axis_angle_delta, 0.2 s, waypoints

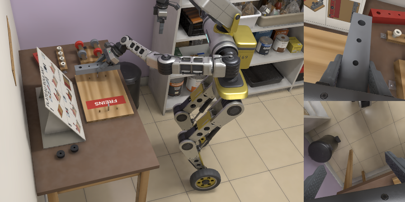R 327 -237 1042, 0 0 -100, 0 100 0, 110. L 673 -24 915, 74 17 -64, 23 -97 0, 45. Base. Camera 613 1517 2169, -12 -71 -70, -99 8 8

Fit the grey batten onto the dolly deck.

right position: 0.0 0.0 0.0
left position: 0.0 0.0 -0.7; rotation: -0.29 -0.70 -0.65 0.1; gripper: 3.4
base: 0.0 0.0 0.0
